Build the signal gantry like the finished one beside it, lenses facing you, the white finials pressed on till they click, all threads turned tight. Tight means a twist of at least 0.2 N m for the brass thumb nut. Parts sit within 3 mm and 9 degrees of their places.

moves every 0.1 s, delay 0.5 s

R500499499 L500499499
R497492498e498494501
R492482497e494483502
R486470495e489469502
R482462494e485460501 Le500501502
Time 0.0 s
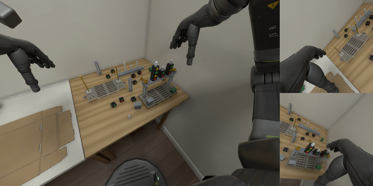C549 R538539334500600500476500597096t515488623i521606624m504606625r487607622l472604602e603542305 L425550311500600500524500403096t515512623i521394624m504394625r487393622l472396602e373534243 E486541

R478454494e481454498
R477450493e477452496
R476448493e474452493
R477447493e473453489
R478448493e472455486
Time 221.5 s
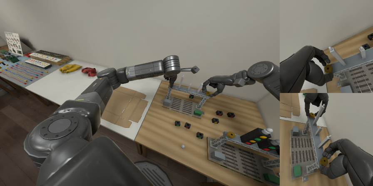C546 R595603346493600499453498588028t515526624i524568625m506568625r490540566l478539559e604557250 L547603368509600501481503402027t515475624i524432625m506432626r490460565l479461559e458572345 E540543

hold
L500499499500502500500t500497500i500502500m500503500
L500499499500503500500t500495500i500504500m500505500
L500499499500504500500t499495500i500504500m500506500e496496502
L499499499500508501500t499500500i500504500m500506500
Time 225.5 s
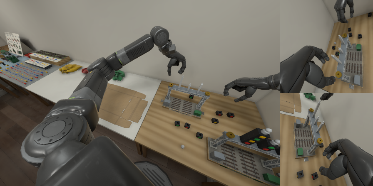C546 R614596330493600499453497588031t514523624i524570625m506570625r490540566l478539559e614554236 L547577366503600495403502475049t516485625i524421626m506421625r490459563l479460557e451560347 E540543

L513545462500484501500l500500501
L513547463501484501500
L512547465501484501500
L512548465501484501500e532523492
L512549467500484501500e533525489
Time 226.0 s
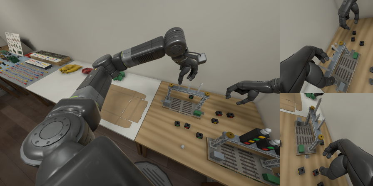C546 R616598329493600499453498588031t514523624i524570625m506570625r490540566l478539559e615556235 L555580345502600497414501449050t515486625i524421626m506421625r490459566l479461559e458557348 E540543

L511549468500484501500e534528486
Re500497500 L510547471501485501500e531529483
L508543475501487501500e527527482
L505535483501490500500e518521485
L502530490500493500500
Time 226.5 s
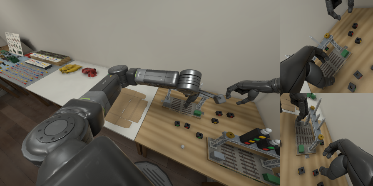C546 R616598329493600499453498588031t514523624i524570625m506570625r490540566l478539559e615555235 L562604327501600499431500427050t515486625i524421626m506421625r490459566l478461559e472567345 E540543

L500519496
L500509498500499500500
hold
hold
L499498500
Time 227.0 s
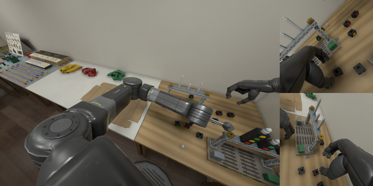C546 R616597329493600499453497588031t514523624i524570625m506570625r490540566l478539559e615554235 L566626315500600500450500414050t515486625i524421626m506421625r490459566l478461559e486581337 E540543

hold
hold
L499498500
R499498500 L498498501
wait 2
R498499500
hold
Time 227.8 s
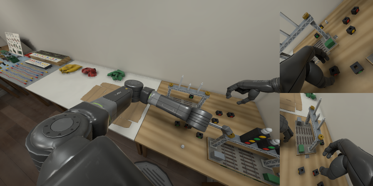C546 R616597329493600499453497588031t514523624i524570625m506570625r490540566l478539559e615554235 L566630315500600500451500413050t515486625i524421626m506421625r490459566l478461559e487584335 E540543

L500500499t500497500i500503500m500503500
R499499499 L499507499500501500500t500495500i500505500m500505500
L499515499500502500500t500495500i500506500m500505500
L499520500500502500500t500495500i500506500m500505500
L499520500t500495500i500506500m500505500
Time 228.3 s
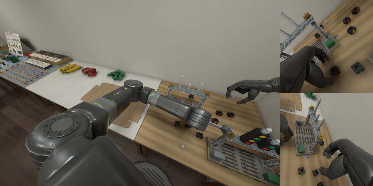C546 R616597329493600499453497588031t514523624i524570625m506570625r490540566l478539559e615554235 L566630315500600500451500413050t515486625i524421626m506421625r490459566l478461559e487583336 E540543

L499515500500501500500t500495500i500506500m500505500
L499510499t500494500i500506500m500505500
L499505500t500494500i500506500m500505500
Lt500494500i500506500m500505500
Lt500499500i500501500m500505500
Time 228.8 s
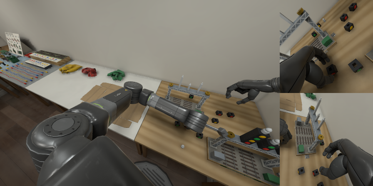C546 R616597329493600499453497588031t514523624i524570625m506570625r490540566l478539559e615554235 L566636315500600500449500414037t515480625i524428626m506428625r490459566l478461559e486586335 E540543

Lt500495498i499503499m500501499
Lt501487496i499507498m500504498r500500498l501500499
Lt502479494i499510497m500507497r500500497l501500497
Lt502478493i499511496m500509496
Lr500500497l501500497
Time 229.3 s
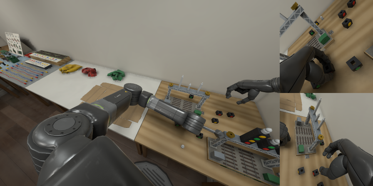C546 R616597329493600499453497588031t514523624i524570625m506570625r490540566l478539559e615554235 L566640315500600500449500414024t515474625i524435626m506434626r490459566l478461559e485588334 E540543

Lt502479494r500500497
L499492500i498511497l500500498
L499481500r500500497l500500498e503489504
L499467504500499500500e502482508
L498457510500498500500r500499497l500499498e500478510
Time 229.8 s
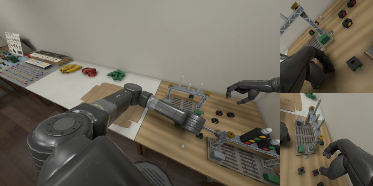C546 R616597329493600499453497588031t514523624i524570625m506570625r490540566l478539559e615554235 L566640315500600500449500414022t515472624i524436625m507435625r490459563l479461557e485588334 E540543

L496450516500498500500e498476511
L496447520500498500500e496474512
L495445522500497500500m499509497r499499499l500499499e496472511
L495445522500497500500e497471510
L495444523500497500500e496470509
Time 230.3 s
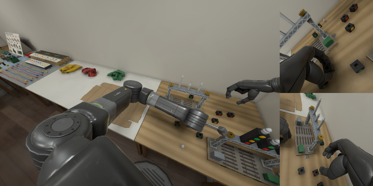C546 R616597329493600499453497588031t514523624i524570625m506570625r490540566l478539559e615554235 L566631316500600500449500414021t515472624i524436626m507435625r490460559l479460553e485585336 E540543

L495445524500498500500t503479494r500499499l500499499
L495444525501498500500e495463507
L495447526500497501500e495459506
L495447526500497500500e492455505
L494447528500497500500e490458503
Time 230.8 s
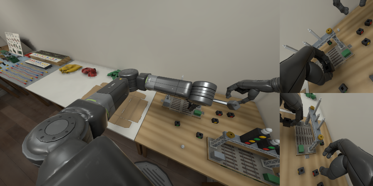C546 R616597329493600499453497588031t514523624i524570625m506570625r490540566l478539559e615554235 L564604327500600500453500412021t515472624i524436626m506435625r490458557l478459552e483571341 E540543

L494450531501497500500e491465501
L493455536500497500500
L492473540500497500500
L492496543
L493517535501498500500
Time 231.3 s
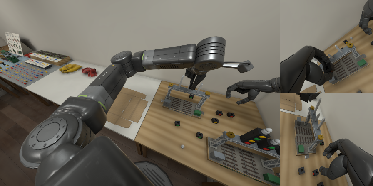C546 R616597329493600499453498588031t514523624i524570625m506570625r490540566l478539559e615554235 L562577340500600500457500410021t515472625i524436626m506435625r490457556l478458551e480552345 E540543

L495528519501498500500
L498528504
L500523498
L500515498
L500507498
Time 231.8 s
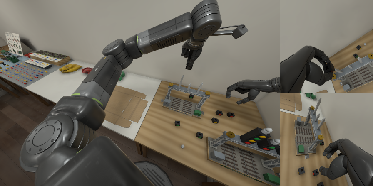C546 R616597329493600499453497588031t514523624i524570625m506570625r490540566l478539559e615554235 L558564360499600500461499408021t515472625i524436626m506435625r490457556l478458551e475542345 E540543

L499501499500499500500
hold
hold
hold
hold
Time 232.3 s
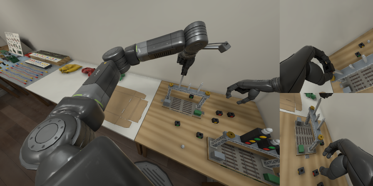C546 R616597329493600499453498588031t514523624i524570625m506570625r490540566l478539559e615554235 L558576362499600500463500407021t515472625i524436626m506435625r490457556l478458551e472548346 E540543

L500499498
hold
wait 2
L499499499499501500500
L499501499
L499503500499501499500e499499500
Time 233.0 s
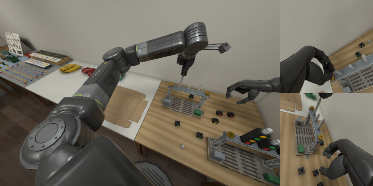C546 R616597329493600499453498588031t514523624i524570625m506570625r490540566l478539559e615554235 L558576362499600500464500407021t515472625i524436626m506435625r490457556l478458551e472549346 E540543

L499505500
L499504500
L499505499
L500505499
L500505499
L499504499
